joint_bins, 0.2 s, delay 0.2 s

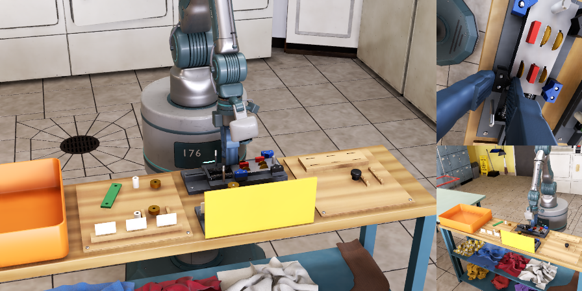R joints -11 16 136 -1 21 94, 421 71 843, 14 2 -99, 98 13 14, 22. Torso joints 93. Base. Camera 1927 -116 1725, -87 9 -48, 10 99 0

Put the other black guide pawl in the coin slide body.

128 128 128 128 128 128 105 128 128 128 128
